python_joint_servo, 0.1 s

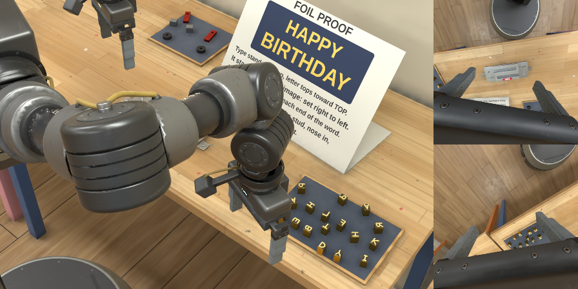R joints -3 120 -1 123 -69 23 127, 340 -527 238, 0 0 -100, 0 100 0, 110. L joints 139 -4 -103 122 -48 33 -137, 317 -26 284, 0 0 -100, 0 100 0, 110. Torso joints 768. Base. Camera -21 -1034 1055, 35 61 -71, 87 -49 1
right.servo_j([-0.052, 2.097, -0.012, 2.141, -1.211, 0.399, 2.225])
right.gripper.move(0.110)
left.servo_j([2.432, -0.070, -1.801, 2.126, -0.831, 0.568, -2.397])
left.gripper.move(0.110)
torso.move(0.768)
base.move(0.000, 0.000, 0.000)

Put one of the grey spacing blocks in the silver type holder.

right.servo_j([-0.022, 2.093, -0.026, 2.157, -1.220, 0.398, 2.228])
left.servo_j([2.439, -0.069, -1.789, 2.140, -0.829, 0.565, -2.379])
base.move(0.028, 0.000, -0.037)
